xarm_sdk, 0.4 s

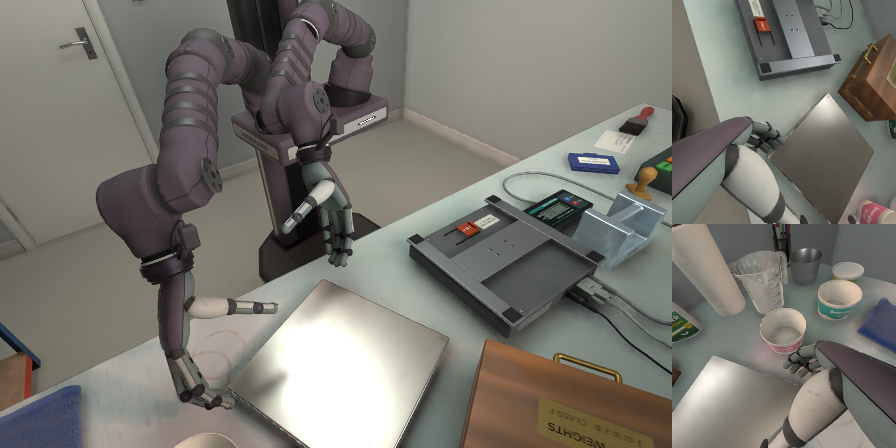R 716 -623 92, 41 53 -74, 32 -85 -43, 114, tips 15 -24 137, 21 109 141, 4 109 141, -13 110 136, -28 111 118. L 631 -435 120, 43 -78 -45, -27 -59 76, 114, tips 15 25 137, 21 -109 141, 4 -109 140, -13 -110 136, -28 -111 118. Camera 1039 -691 551, -62 46 -63, 64 76 -7
right.set_servo_cartesian([715.9, -623.3, 91.9, -150.2, -31.1, 4.3])
right.set_gripper_position(850)
right.move_thumb(15.1, -24.4, 137.4)
right.move_index(21.1, 109.2, 140.6)
right.move_middle(4.0, 109.5, 140.5)
right.move_ring(-12.5, 110.0, 135.9)
right.move_little(-28.1, 111.1, 118.1)
left.set_servo_cartesian([631.0, -435.1, 119.9, 120.8, -27.9, 13.5])
left.set_gripper_position(850)
left.move_thumb(15.1, 24.6, 137.3)
left.move_index(21.0, -109.2, 140.6)
left.move_middle(4.0, -109.4, 140.5)
left.move_ring(-12.5, -110.0, 135.9)
left.move_little(-28.1, -111.1, 118.1)

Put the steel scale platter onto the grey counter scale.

right.set_servo_cartesian([715.8, -622.7, 92.0, -150.2, -31.1, 4.3])
left.set_servo_cartesian([631.7, -434.0, 113.3, 119.0, -27.2, 15.3])
left.move_thumb(15.3, 24.6, 137.4)
